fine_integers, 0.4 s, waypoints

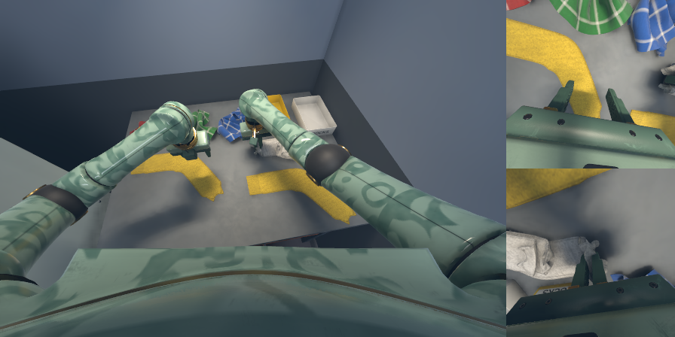R 549 -20 832, 0 -8 -100, -15 99 -8, 8. L 453 188 906, 25 5 -97, 18 -98 0, 60. Base. Head 0 60. Camera 124 0 1384, 50 0 -87, 0 -100 0
54868,-1954,83170,2365,-31243,1254,779,45261,18800,90597,-30801,-2750,-4027,6002,0,0,0,-8,10487

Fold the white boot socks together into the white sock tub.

55103,-3642,86480,1740,-31282,1854,778,45216,18796,90602,-30798,-2753,-4035,6002,-5,-8,-1,-11,10487
